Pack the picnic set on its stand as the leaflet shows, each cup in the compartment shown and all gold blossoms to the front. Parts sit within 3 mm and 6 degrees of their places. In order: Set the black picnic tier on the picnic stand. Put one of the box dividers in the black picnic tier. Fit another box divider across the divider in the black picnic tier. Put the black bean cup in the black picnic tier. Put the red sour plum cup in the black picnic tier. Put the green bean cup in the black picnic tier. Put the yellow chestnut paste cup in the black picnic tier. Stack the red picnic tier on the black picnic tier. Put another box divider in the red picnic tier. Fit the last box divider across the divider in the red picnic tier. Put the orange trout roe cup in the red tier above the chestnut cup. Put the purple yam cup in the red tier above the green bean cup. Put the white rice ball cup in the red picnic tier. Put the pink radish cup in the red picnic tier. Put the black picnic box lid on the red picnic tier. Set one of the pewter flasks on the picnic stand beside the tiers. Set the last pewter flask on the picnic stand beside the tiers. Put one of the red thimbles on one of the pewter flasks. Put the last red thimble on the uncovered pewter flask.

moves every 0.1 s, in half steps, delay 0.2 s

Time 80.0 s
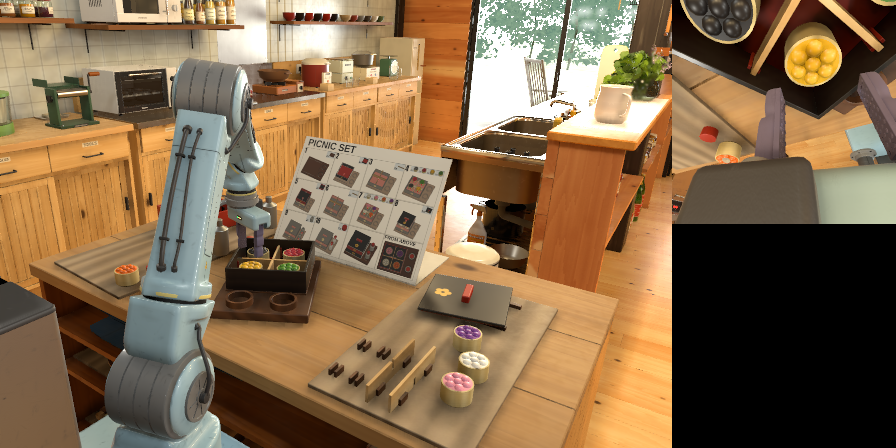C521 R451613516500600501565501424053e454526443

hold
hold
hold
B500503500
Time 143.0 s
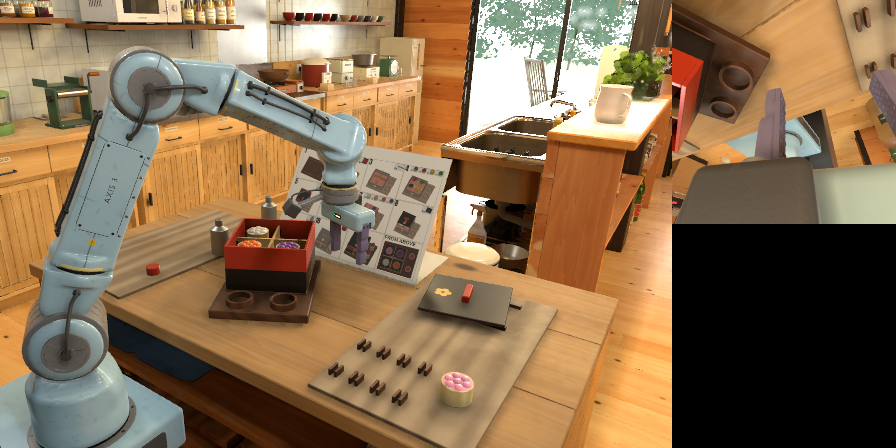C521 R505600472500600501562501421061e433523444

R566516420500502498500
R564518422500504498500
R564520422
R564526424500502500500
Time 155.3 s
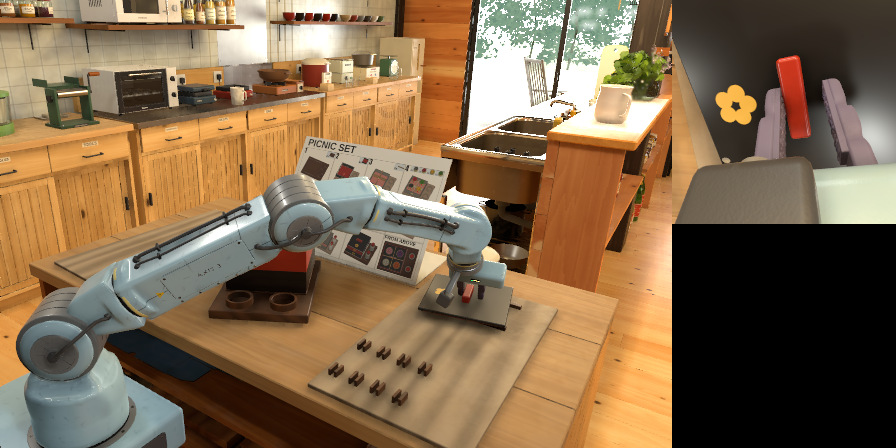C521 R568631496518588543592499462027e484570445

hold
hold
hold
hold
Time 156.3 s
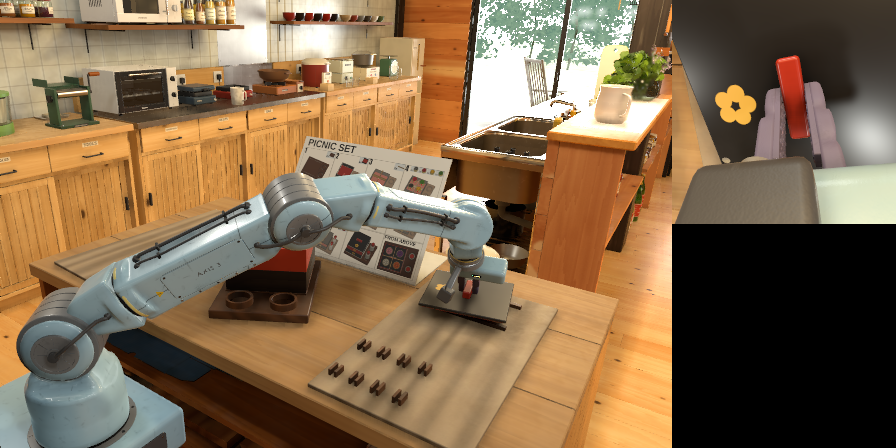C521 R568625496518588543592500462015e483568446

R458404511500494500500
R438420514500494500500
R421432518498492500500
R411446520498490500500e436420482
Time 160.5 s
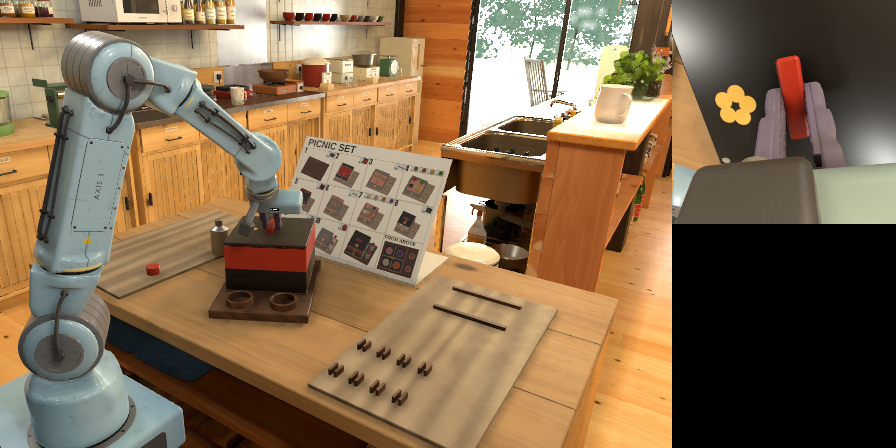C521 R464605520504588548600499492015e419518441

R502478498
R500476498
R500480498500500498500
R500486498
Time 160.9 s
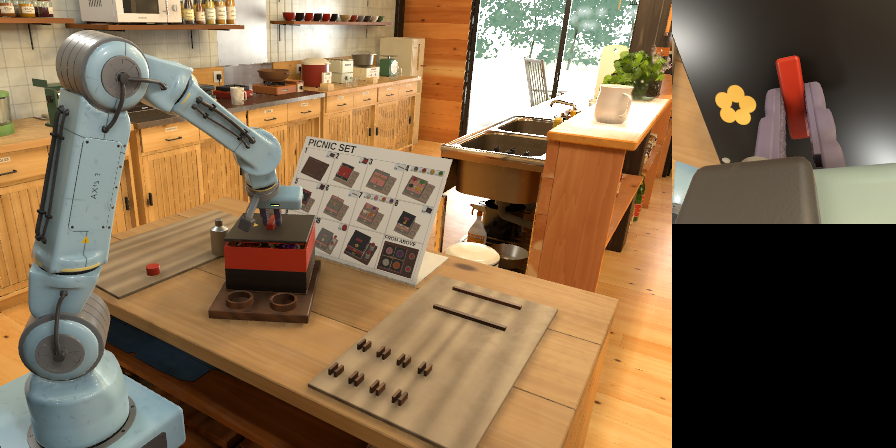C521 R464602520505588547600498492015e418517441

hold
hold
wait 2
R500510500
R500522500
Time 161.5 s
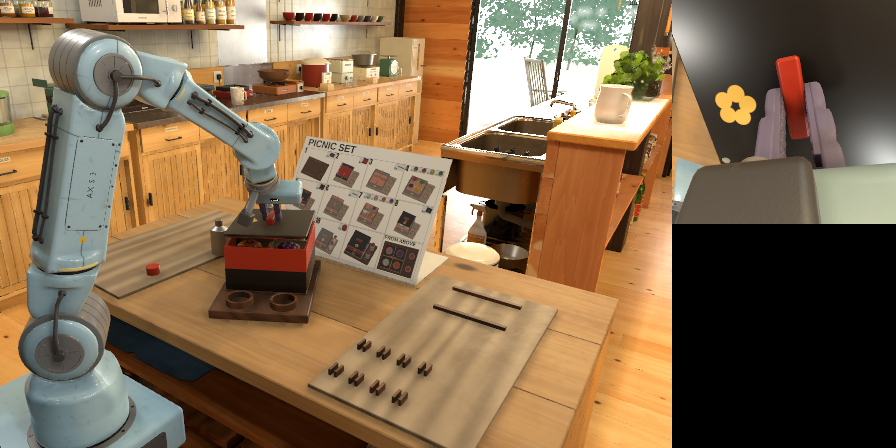C521 R464599520506588547600497492015e415517440

R500520500
R500512500
R498506502
R496504506
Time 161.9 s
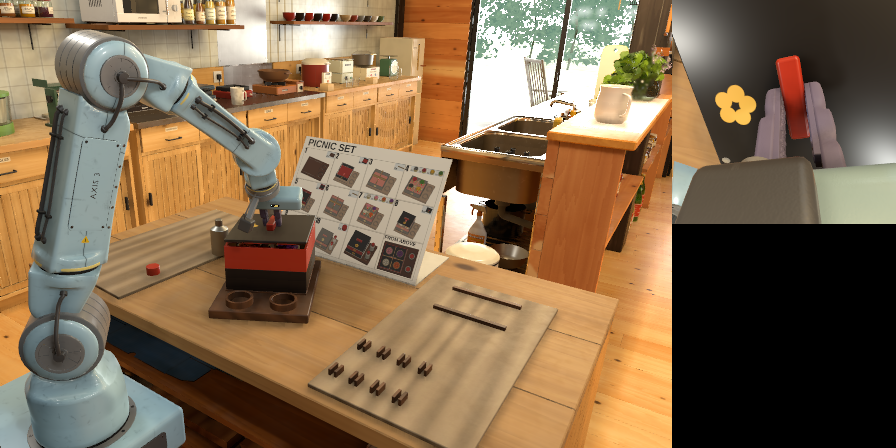C521 R464603520506588547600498492015e418517441

R496502504502500500500
R500502500504500502500
R500502498504500502500
R502502498502500502500
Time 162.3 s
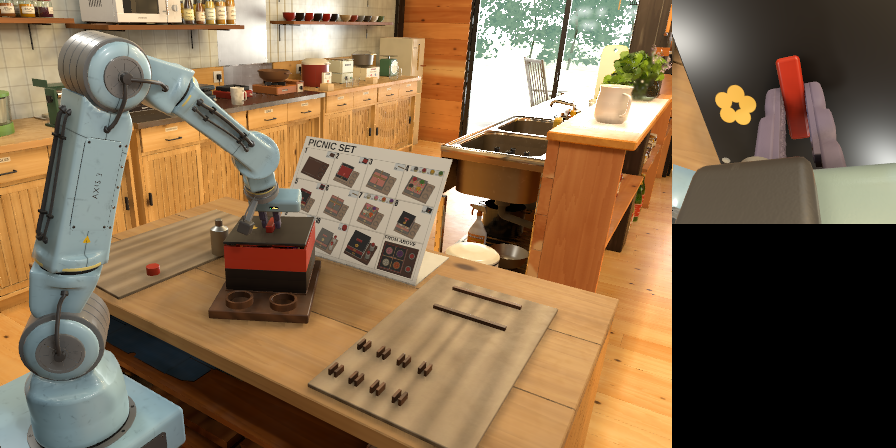C521 R464604520506588548600498492015e418517441

R502502498
R500502498
hold
R500500498
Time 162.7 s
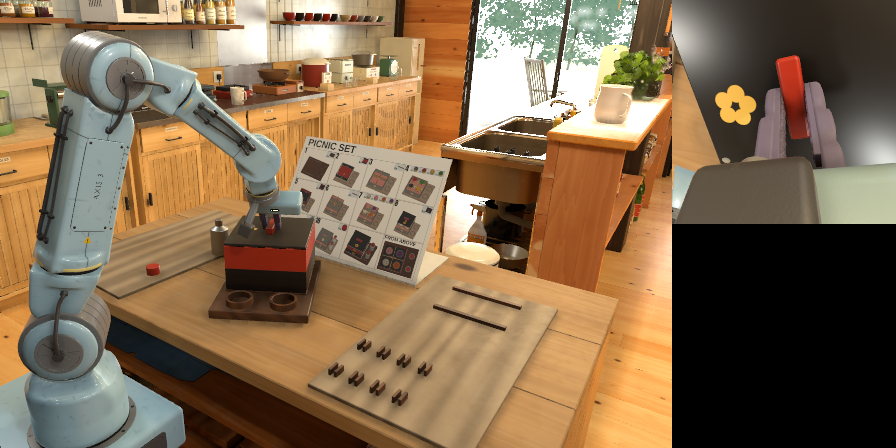C521 R464605520504587549600499492015e419518441

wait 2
R500502498500500500510
R500502498500500500507
R500500500
hold
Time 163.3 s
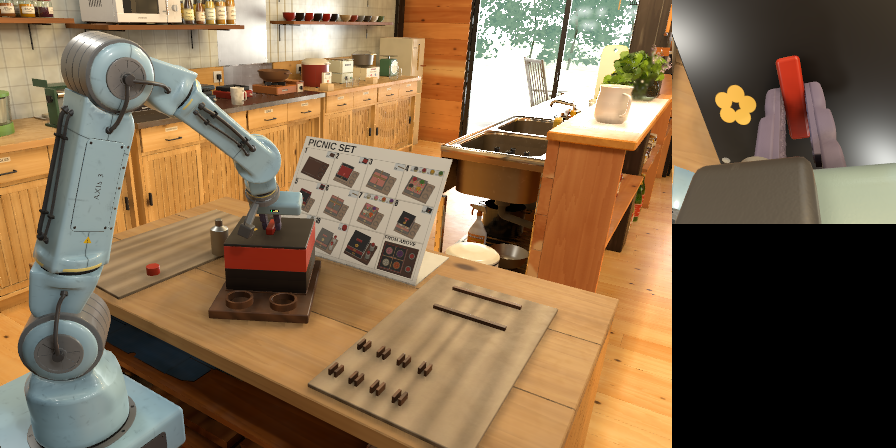C521 R464605520504587549600499492017e419518441

R498490502
R496476502
R492458504
R490444508
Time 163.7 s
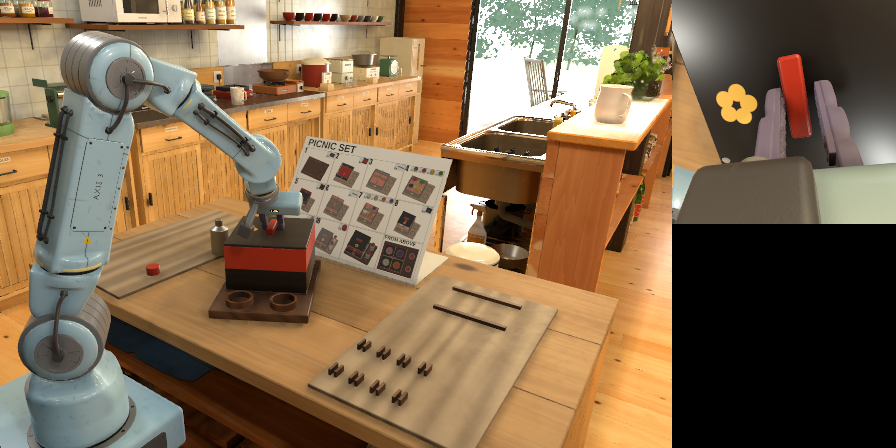C521 R464604520504587549600499492022e419518441

R473446525494500500534
R447466549484500502500
R428488566476500503500
R424502572474500503500
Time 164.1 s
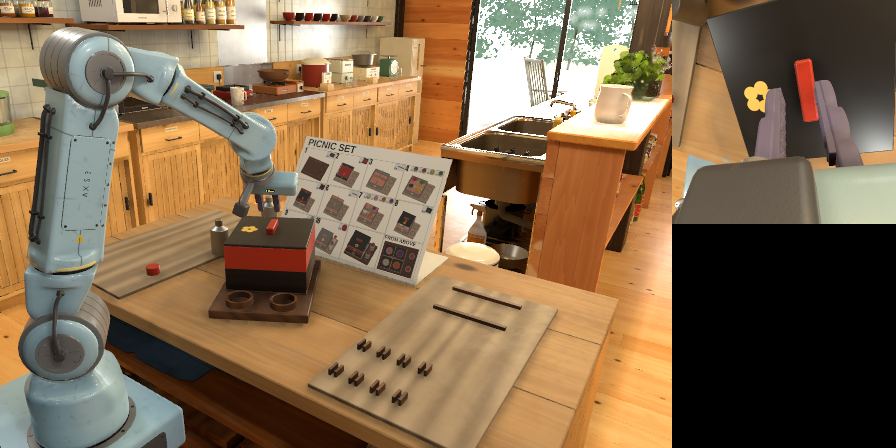C521 R461594523505588548600499492024e412516440

R424512570472500501500
R424520568472500501500
R424528568472500503500
R428536566472500503500e529538591
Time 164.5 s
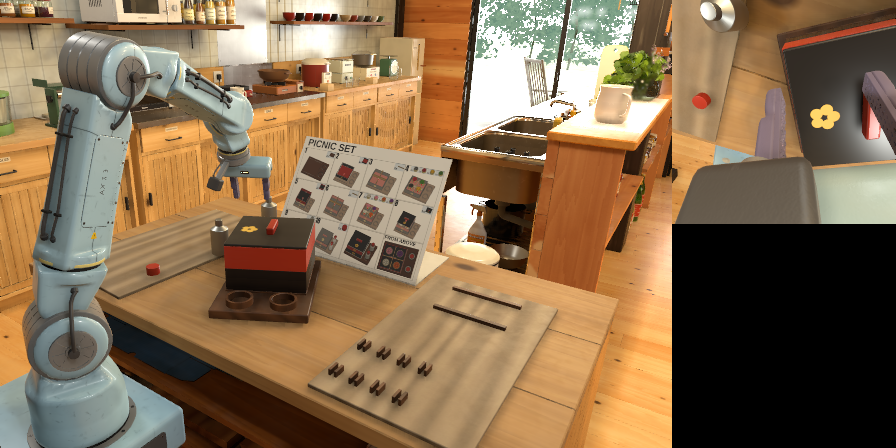C521 R444593538503595530600499492056e416518450

R436546558474500503500
R449556547478500501500
R463552533484500502500
R480540517492500502500
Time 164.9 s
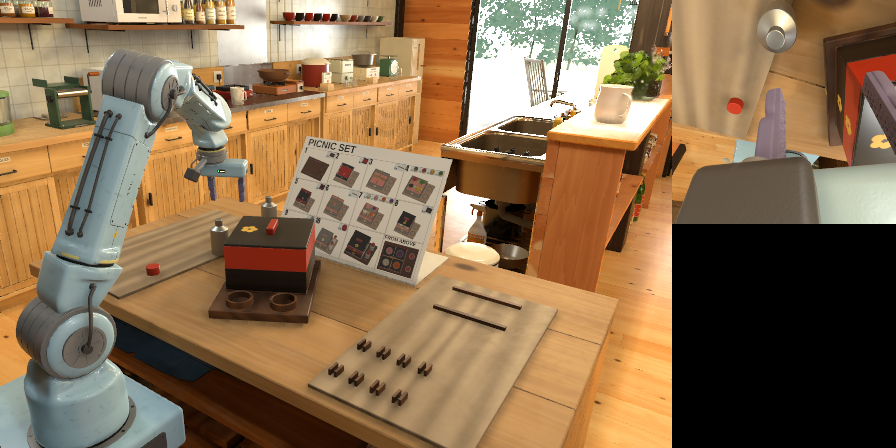C521 R428601552501600509600500492056e421526470

R492526508
R498510502500500500500
R500502500
hold
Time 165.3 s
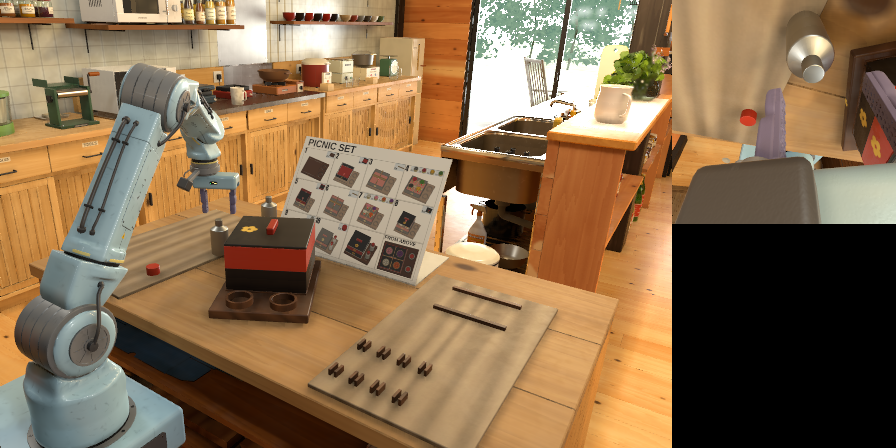C521 R422610557500600501600500492056e422532480

hold
R500516500
R502534500
R502546500
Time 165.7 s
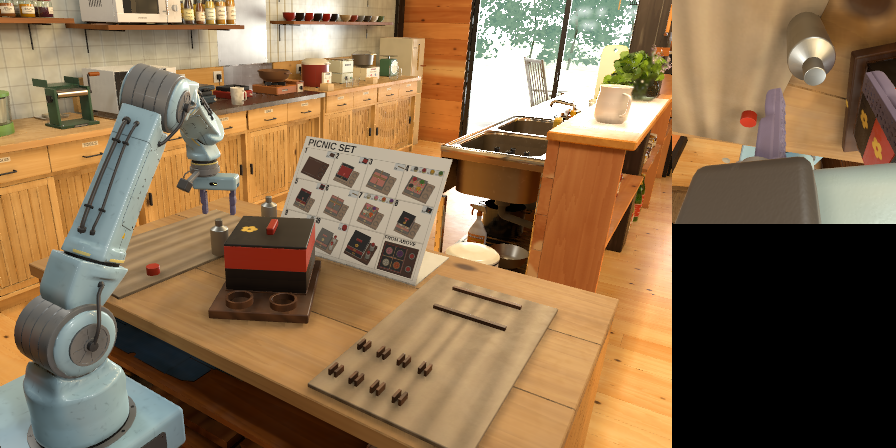C521 R422611557500600501600500492056e422532480

R500546500
R502542500
R504534500
R504522498
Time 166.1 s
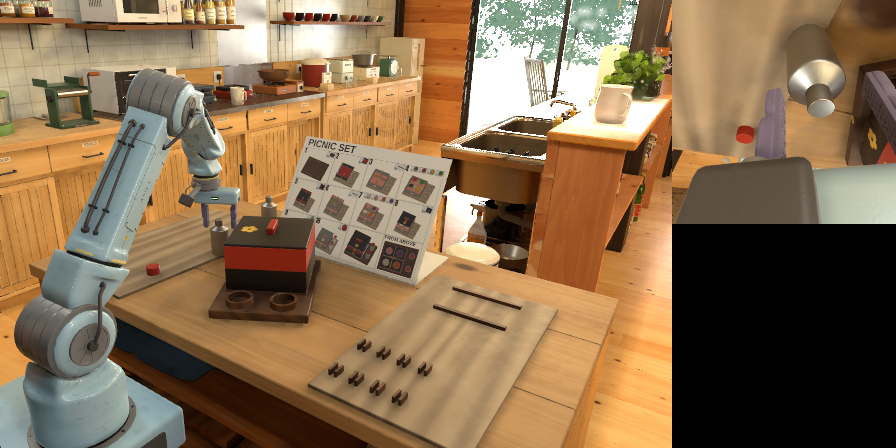C521 R423621557500600501600500492056e423534483

R502512498
R502506500
hold
hold
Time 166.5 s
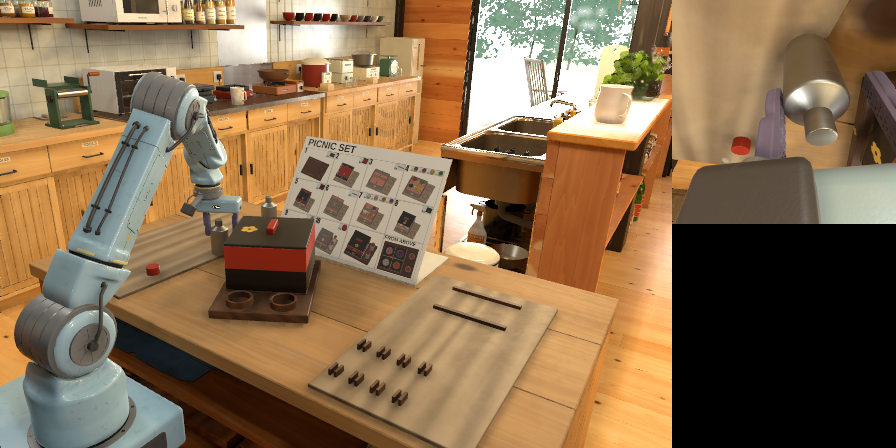C521 R423625557500600501600500492056e425536484

R500500500500500500483
hold
hold
hold
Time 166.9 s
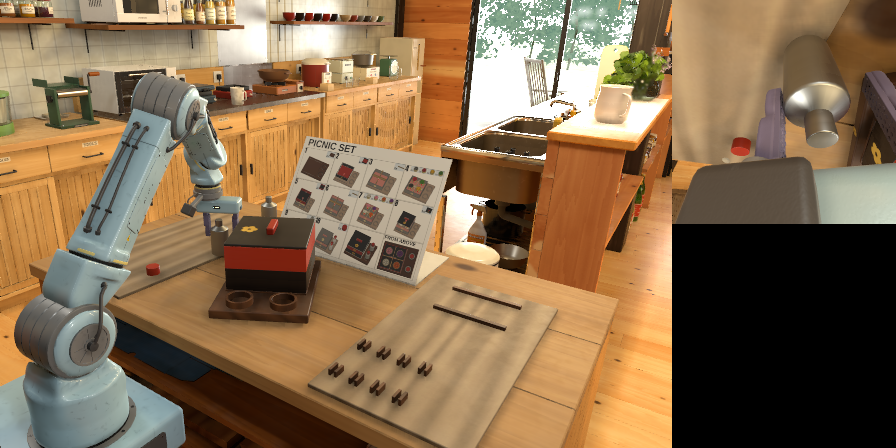C521 R423625557500600501600500492053e425536484

hold
hold
R500500500500500500495
hold
hold
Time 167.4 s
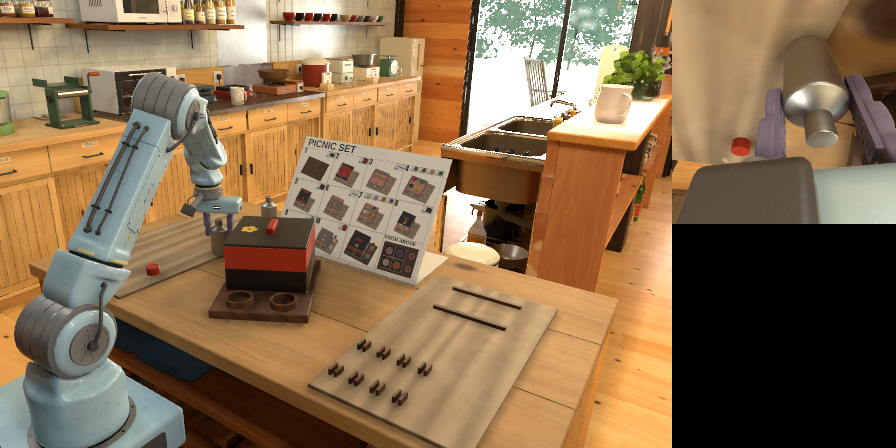C521 R423625557500600501600500492043e425536484

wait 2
R500482500
R502460498
R504432490
R506412482500500498500
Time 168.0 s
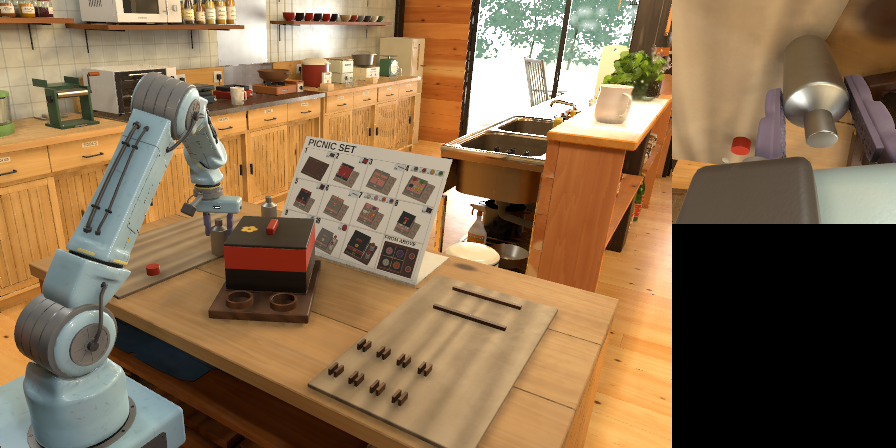C521 R423624557500600501600500492043e424535484

R509404468
R513408454498498498500
R520420441498498498500
R524428429500500498500
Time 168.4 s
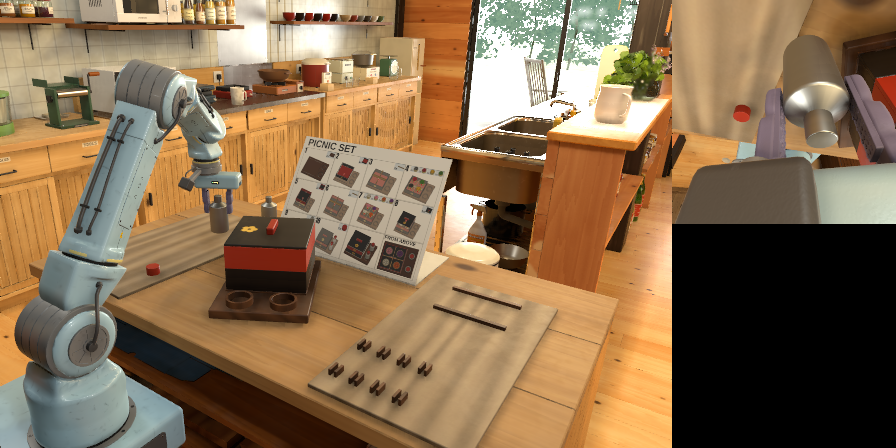C521 R425606553501600501600499492043e421529475

R526442419500500496500
R528454413
R529464407498500498500
R531474405498500498500
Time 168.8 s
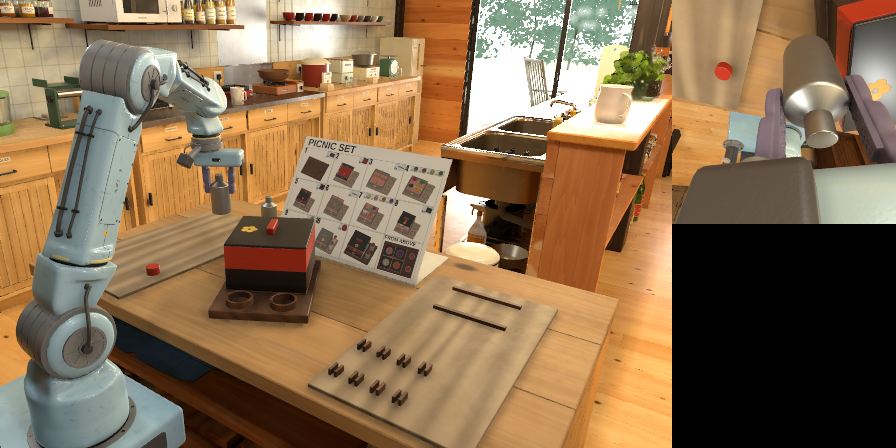C521 R430590537503600501600497493043e415521459

R533484403
R533492403498500496500
R533504401
R531514403
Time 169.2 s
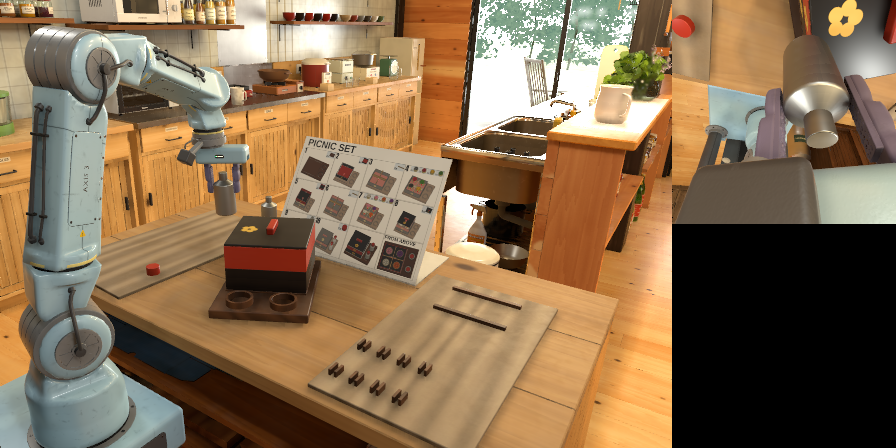C521 R437585516505600500600495493043e405515443

R530532411500500498500
R526550423500500496500
R515570450
R507582478
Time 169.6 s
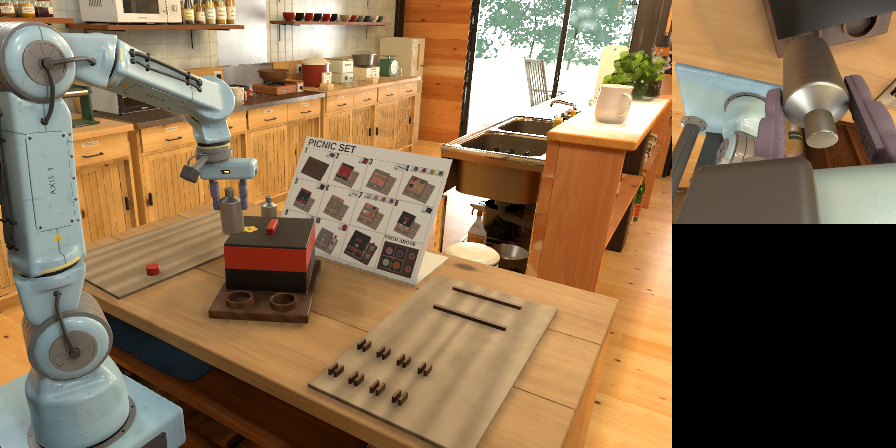C521 R445590493507600500600493493043e393514432

R502584496
R500580500
R500560500
R500536500
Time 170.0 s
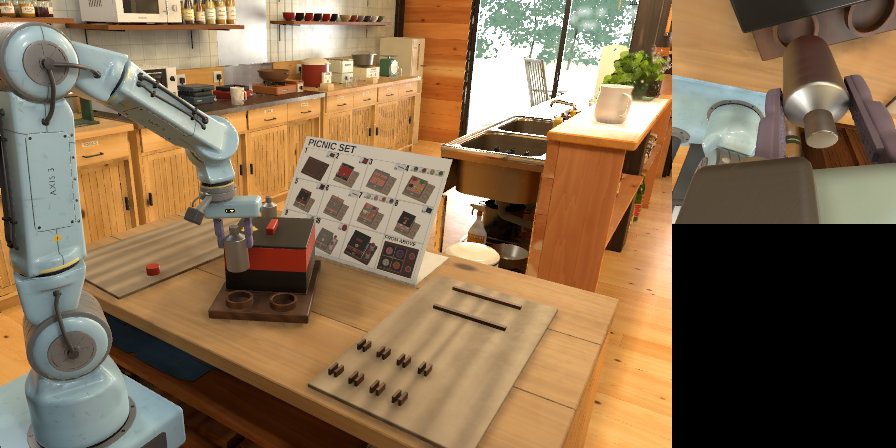C521 R446608489507600500599493493043e400514436

R498516500
hold
hold
hold
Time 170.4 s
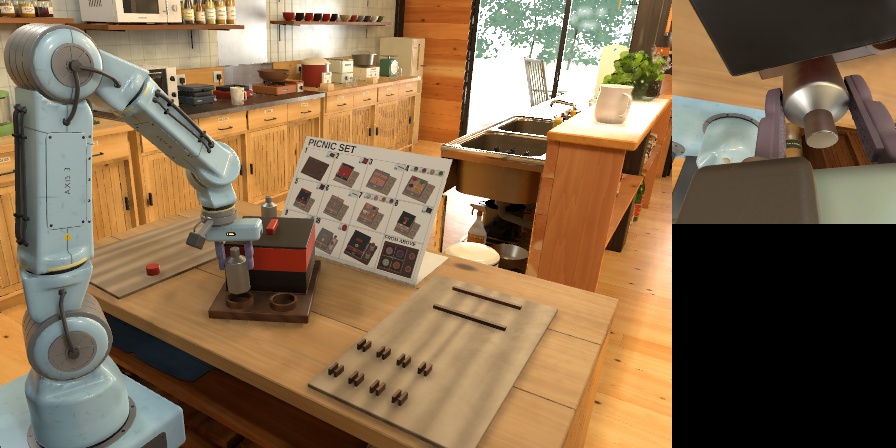C521 R446615489508600500599492493043e403515438

R502508500
R502518500
R500520500498500500500
R500514500
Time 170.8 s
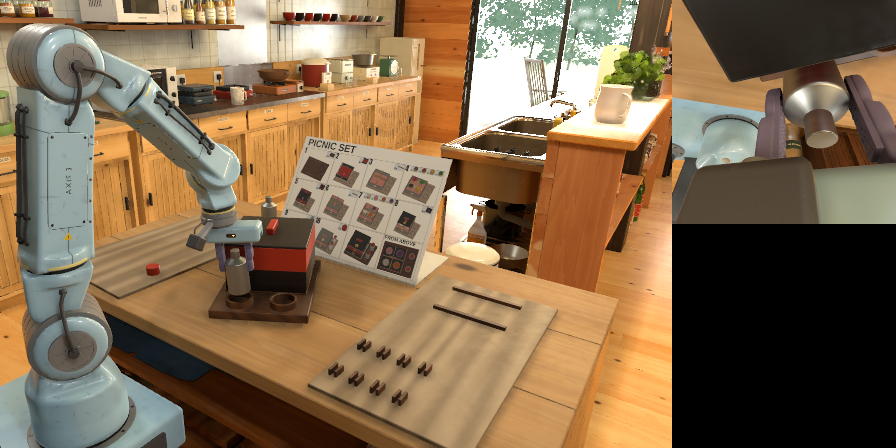C521 R447617489508600500599492493043e403515438

R498508500
R496504500
R500506500502500504500
R504510500502500510500
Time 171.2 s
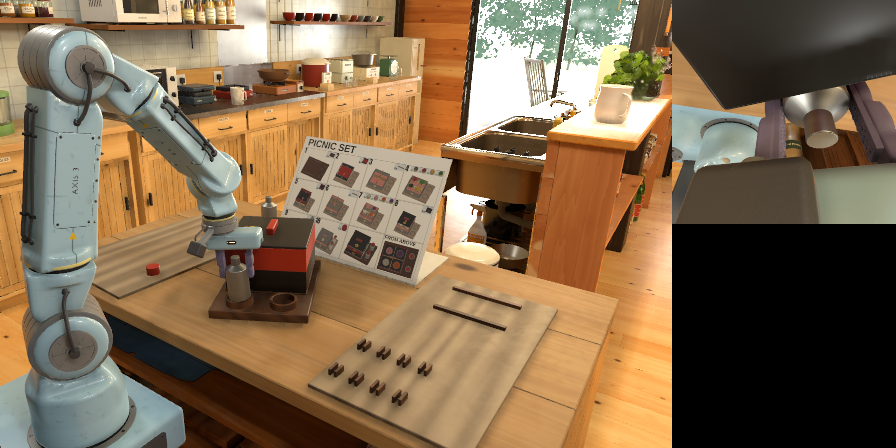C521 R446620489508600499599492493043e406515440

R506512500502500510500
R504512500500500506500
hold
R500502500
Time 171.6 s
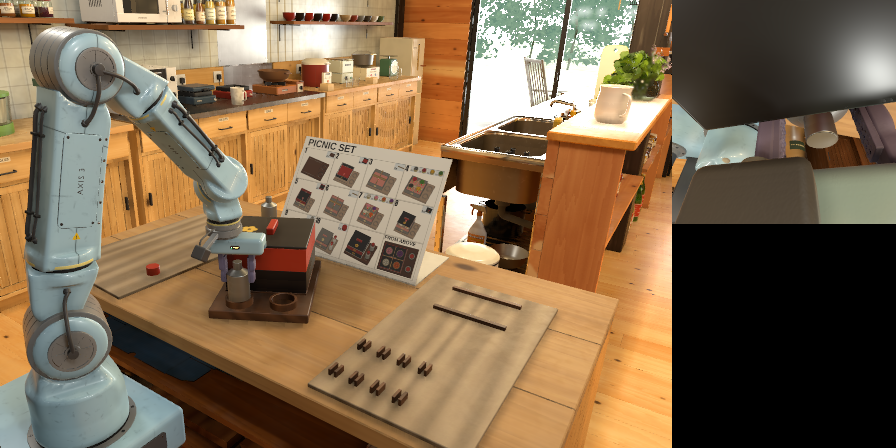C521 R447622489502600500600498493043e409516441

hold
hold
R500502500500500500510
R500502500500500500507
hold
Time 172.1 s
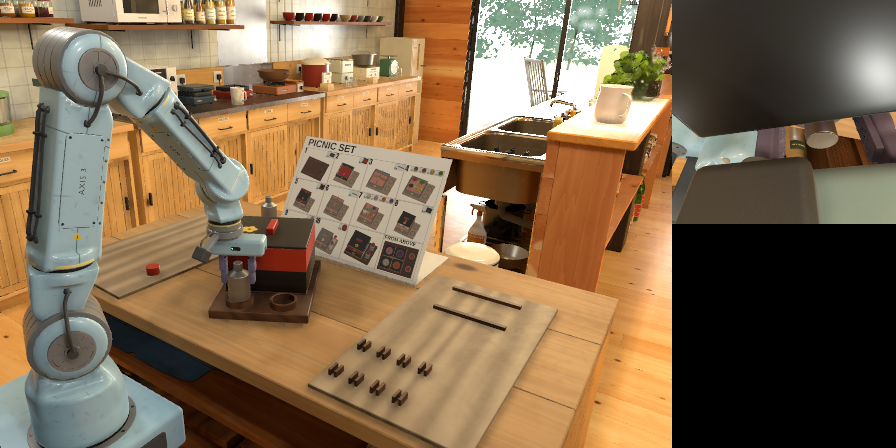C521 R447622489501600500600499493043e410516442

hold
R500492500
R496478500
R496454502
R498428504
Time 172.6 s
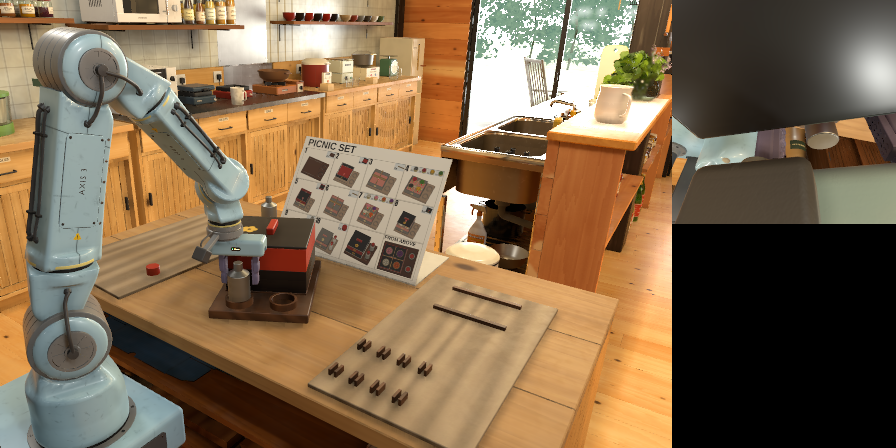C521 R447621489501600500600499493050e408516441

R499422520500502500506
R501428550502504500500
R504444576506508500500
R503458590508514500500
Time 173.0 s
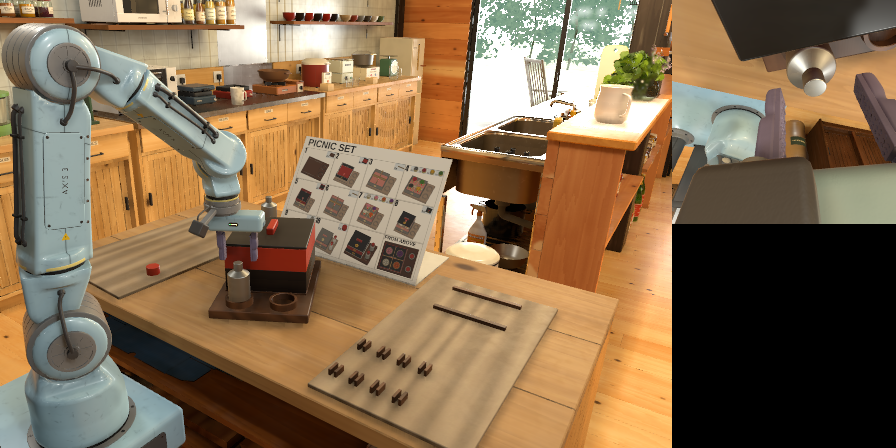C521 R446608491502600500600498492053e402514437

R503468598510518498500
R503476604512518498500
R503480602512518498500e547514541
R503484604512520496500
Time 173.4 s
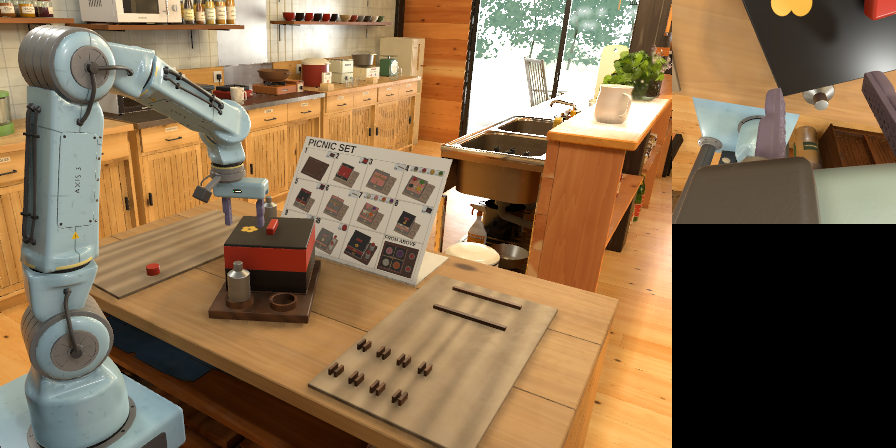C521 R447597512503600507598499481056e409516445

R505486604512520496500
R503490604512518496500
R503492604512518496500
R503494604510520496500
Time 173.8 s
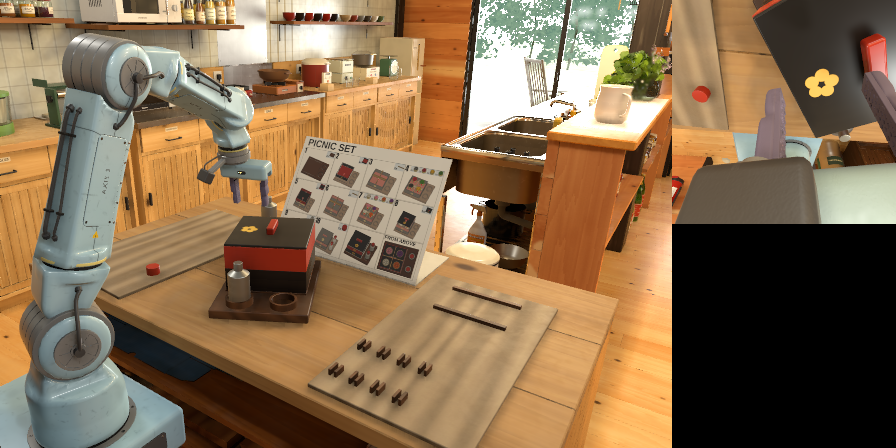C521 R447593532506599514595499469056e416519453

R505496604510520494500
R505498606512518494500
R505498604512518494500
R505500604510520494500
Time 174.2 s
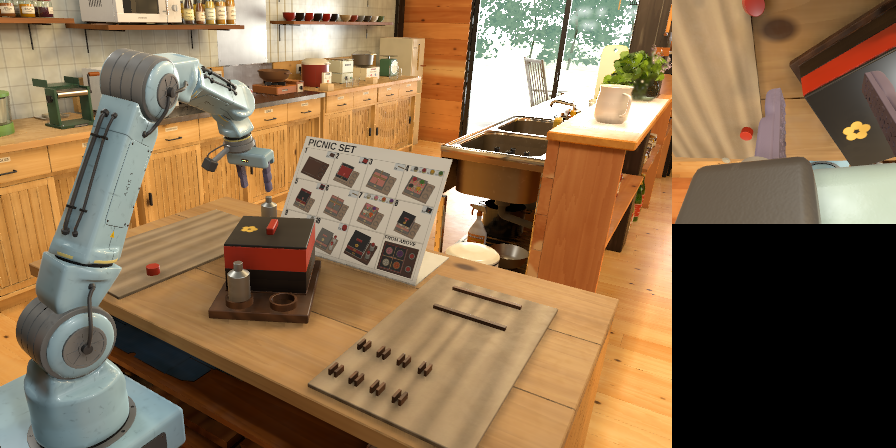C521 R448592555511597520589499455056e422526468

R505504604510520492500
R505506602510518492500
R505508600510518492500
R505512596508516492500
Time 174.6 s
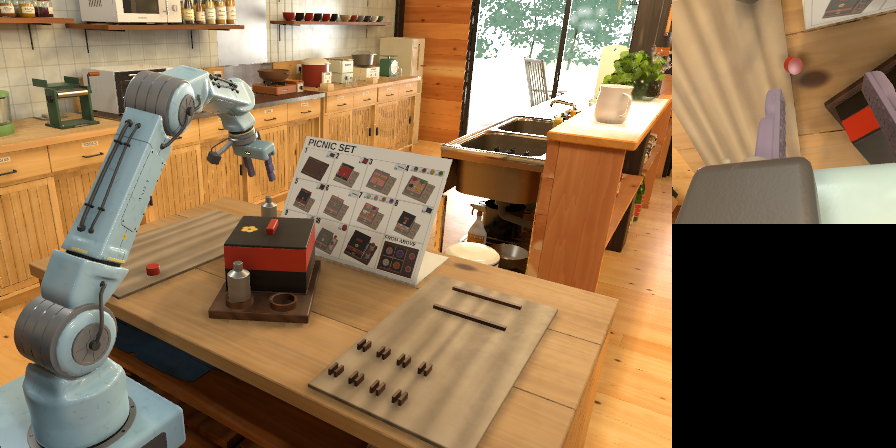C521 R449592581520594526581499441056e422540491

R506518588508514494500
R506526576506510496500
R504534562504506496500
R503546538502504498500
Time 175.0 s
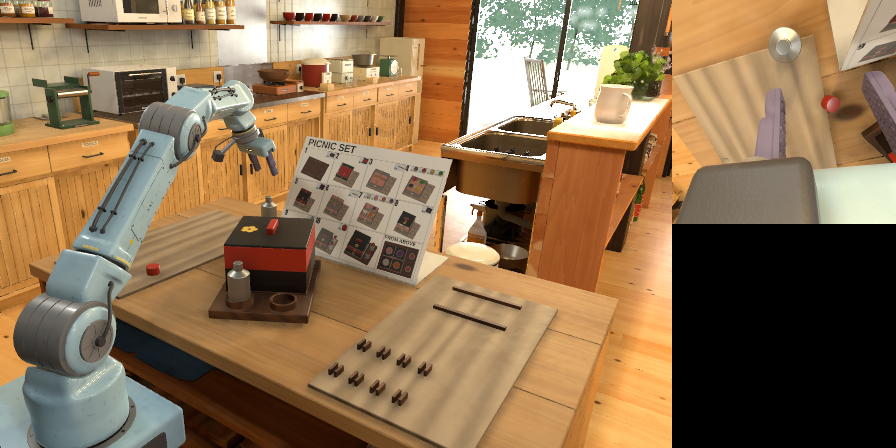C521 R450595601527592529573500432056e419558509

R502554514
R502544500502500500500
R500536498
R500518498
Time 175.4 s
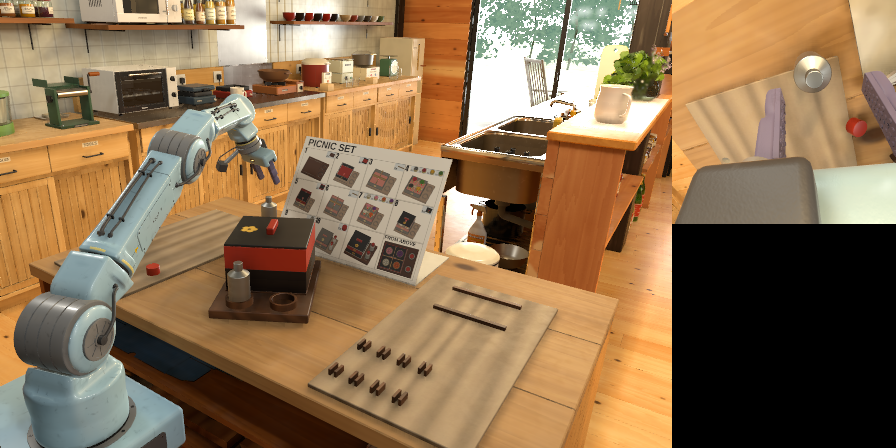C521 R450605608529591529571500430056e419565514

R500506500
hold
hold
R502516498
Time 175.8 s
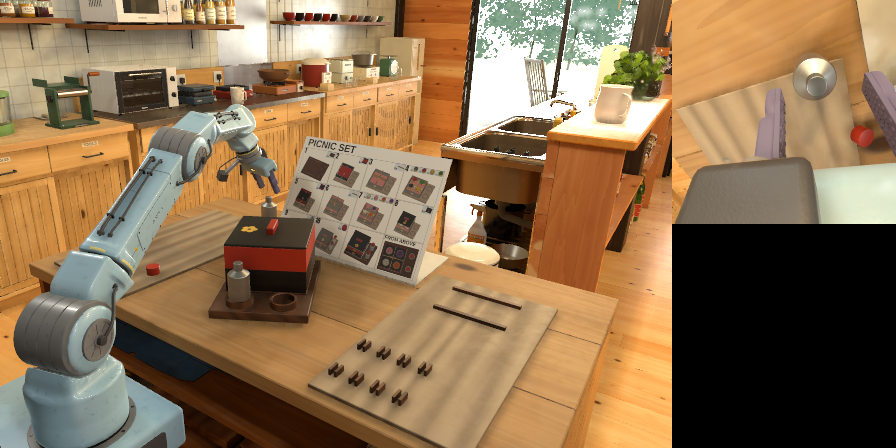C521 R450609608529591530571500430056e419564513

R502534498
R502546498
R500548498
R502542498
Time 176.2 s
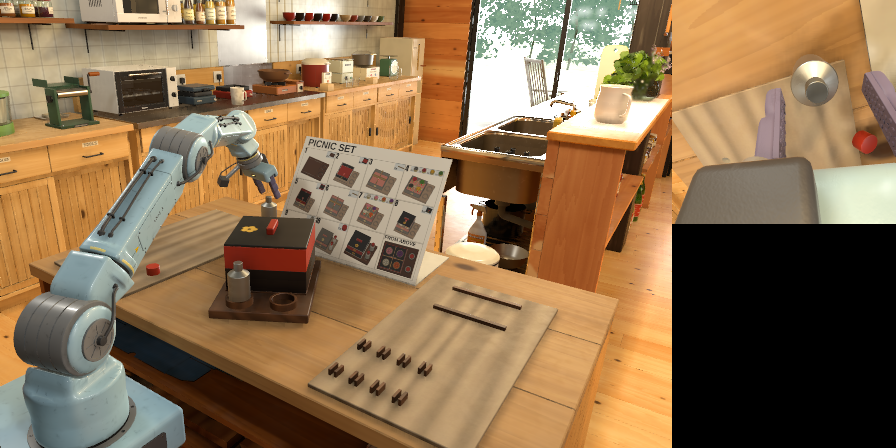C521 R450614608529591530571500430056e420564513

R502534498
R502522498
R502514498e508502498
Re508502498
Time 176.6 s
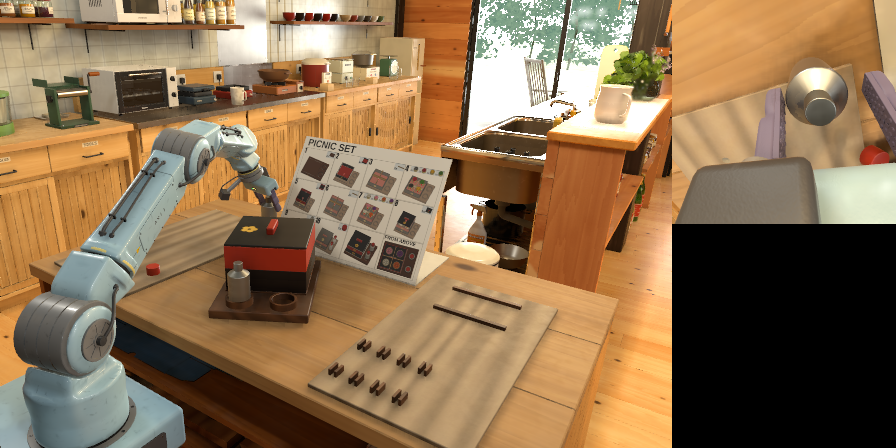C521 R451623608529591530571500430056e421565513

R500502500
hold
R500500500500500500483
hold
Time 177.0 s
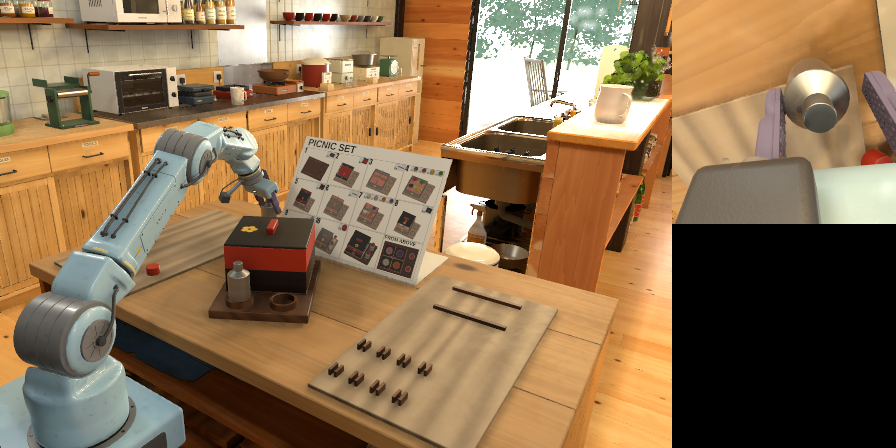C521 R451624608529591530571500430056e422565513

hold
hold
hold
hold
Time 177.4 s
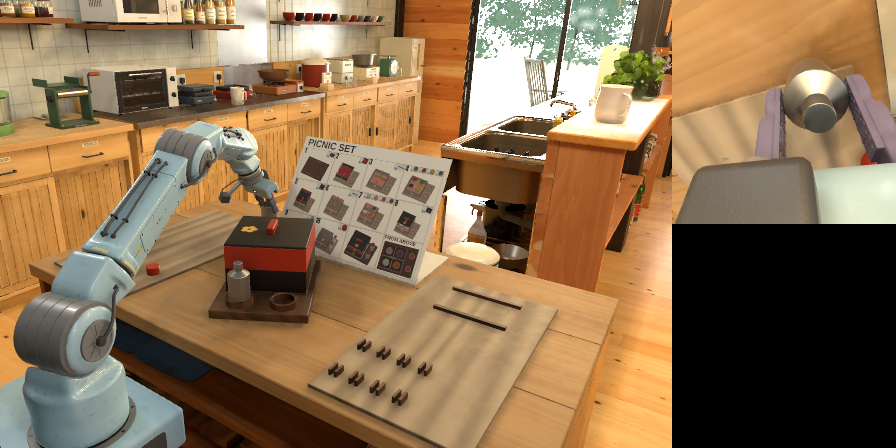C521 R451624607529591530571500430043e422565513

R500480500500500500495
R500458500
R500428498
R500408494
R502394484500498500500
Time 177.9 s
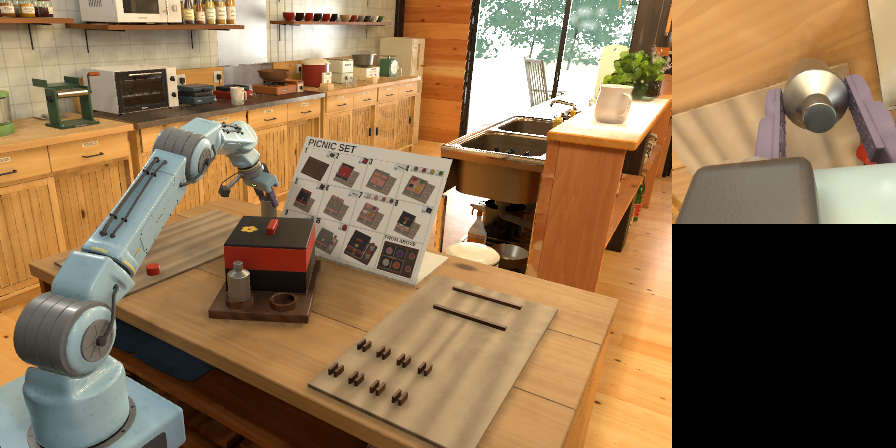C521 R451615607529591530571500430043e421564512

R503396474498496500500
R505402460498494498500
R505408448500492498500
R510418434500492500500
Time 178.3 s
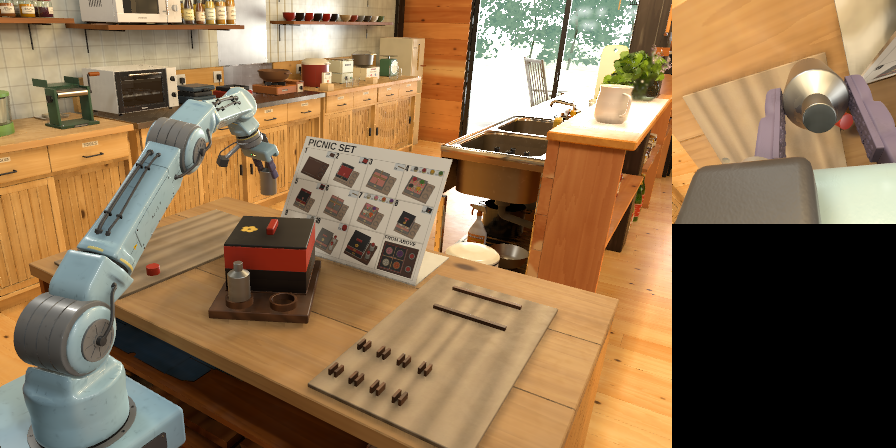C521 R451595603528591530573500432043e420559510

R512428424498492500500
R512436412498494498500
R513444406498494498500
R513456404498492500500
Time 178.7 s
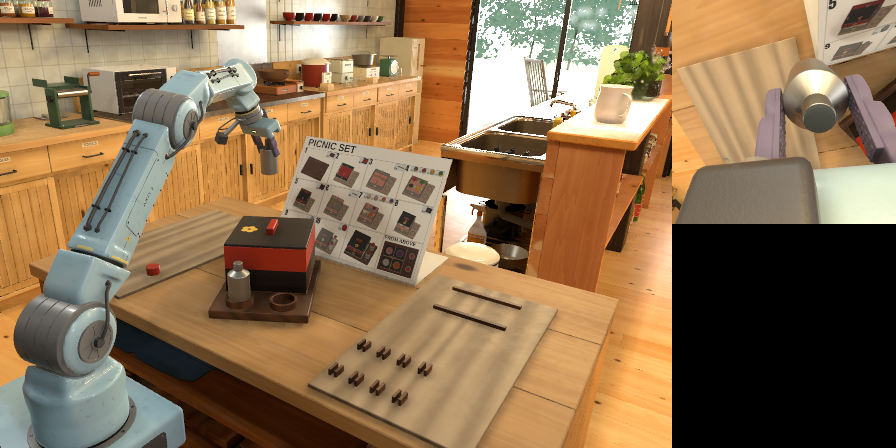C521 R454578588527591531577499436043e421544496

R515464400498492500500
R515472396498492498500e493446402
R515478396498492498500e487454406
R517486394498492500500
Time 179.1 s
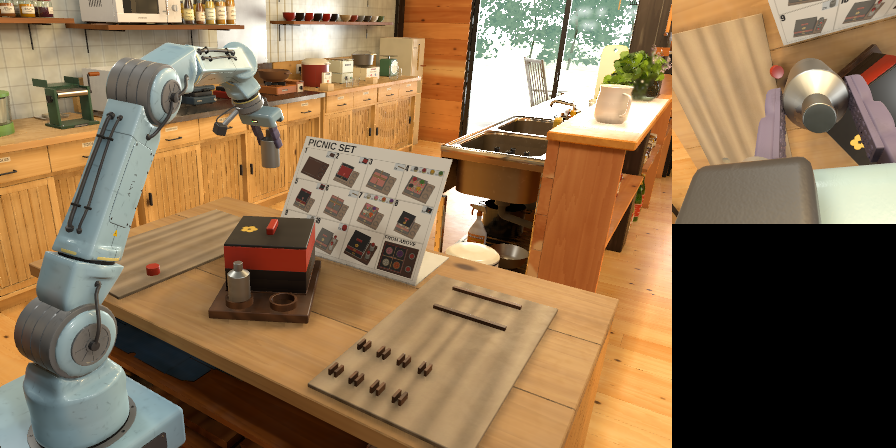C521 R457569566527591532580497440043e419529475

R515492394498492500500
R515500394498492498500
R517506394498492498500
R517512394498494500500
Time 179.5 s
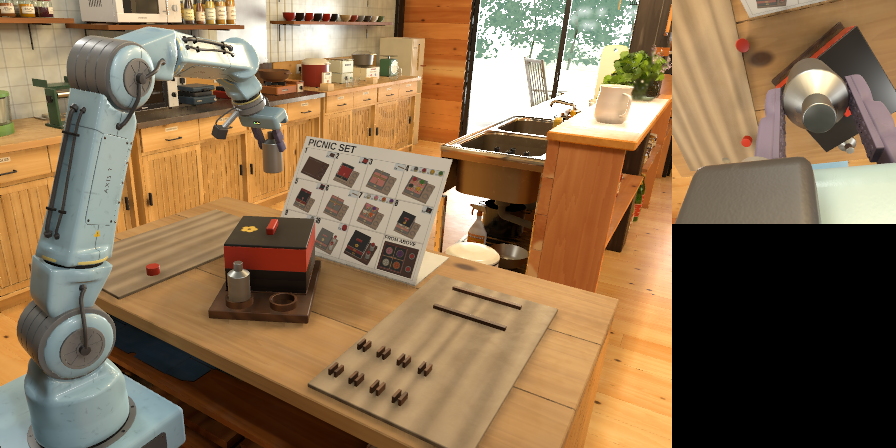C521 R461567540525591533584496446043e412518450

R515518396500494500500
R515526398500492498500
R515534398498492498500
R515546404498492500500
